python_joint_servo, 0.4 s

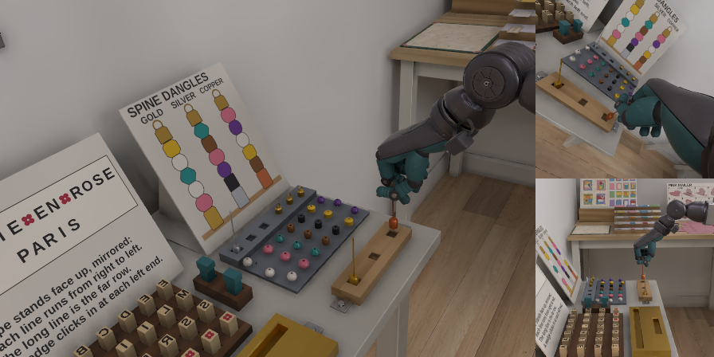R joints -14 95 28 5 -59 -9, 636 183 873, 0 0 -100, 93 38 0, 0, tips 37 70 96, 20 40 112, 6 31 96, -8 27 80, -18 28 68. Torso joints 528. Base. Camera 186 635 1300, 76 -39 -51, -51 -85 -11
arm.servo_j([-0.253, 1.662, 0.028, 0.093, -1.028, -0.157])
arm.gripper.move(0.000)
arm.move_thumb(0.037, 0.070, 0.096)
arm.move_index(0.020, 0.040, 0.112)
arm.move_middle(0.006, 0.031, 0.096)
arm.move_ring(-0.008, 0.027, 0.080)
arm.move_little(-0.018, 0.028, 0.068)
torso.move(0.528)
base.move(0.000, 0.000, 0.000)

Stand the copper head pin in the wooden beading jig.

arm.servo_j([-0.237, 1.648, 0.028, 0.152, -1.022, -0.172])
arm.move_middle(0.006, 0.031, 0.095)
arm.move_ring(-0.008, 0.026, 0.080)
